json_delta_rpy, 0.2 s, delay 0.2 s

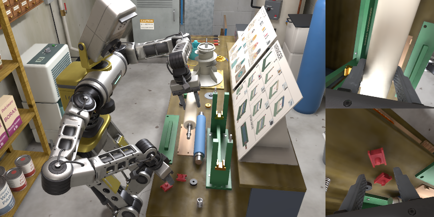R 362 -248 63, 25 32 -91, -78 62 0, 48. L 422 -3 239, 27 2 -96, -96 -8 -27, 47. Base. Camera 551 -1046 949, -19 80 -57, 98 21 -3

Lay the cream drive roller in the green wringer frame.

{"left": {"position": {"x": 43.3, "y": -8.5, "z": 6.6}, "rotation": {"roll": 0.4, "pitch": -5.2, "yaw": -0.1}, "grip": 0.35}}
